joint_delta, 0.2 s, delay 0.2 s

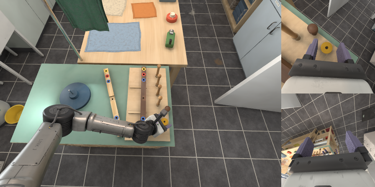R joints 125 24 61 122 -115 -84 129, 38 -607 479, 7 -12 -99, -97 20 -10, 94. L joints 51 18 -103 107 -1 -44 -117, 371 -117 52, 42 -69 -60, -86 -52 0, 56. Torso joints 752. Base. Head 2 66. Camera 219 2 738, 41 1 -91, 3 -100 0

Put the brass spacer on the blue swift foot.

L490480497452498524502500 B500500500
